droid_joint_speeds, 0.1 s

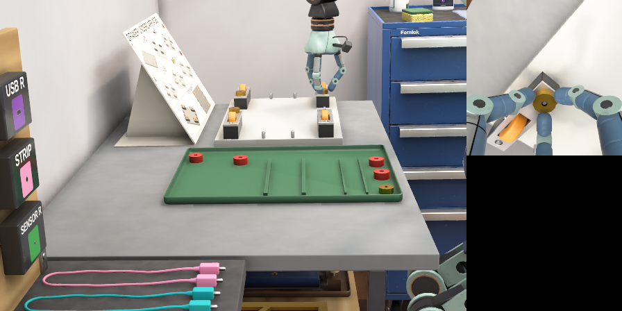R joints 33 22 105 8 44 -56, 384 -257 831, 0 -1 -100, 95 30 0, 26, tips 0 -21 146, 18 11 146, -18 10 146. Torso joints 159. Base. Camera 217 1754 1238, 19 -94 -28, -98 -19 -4

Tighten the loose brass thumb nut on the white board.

[0.02, 0.01, 0.00, 0.06, 0.00, -2.24, 0.82, 0.000, 0.000, 0.000, 0.000, 0.000, 0.000, 0.000, 0.000, 0.000, 0.000, 0.000, 0.000, 0.00]
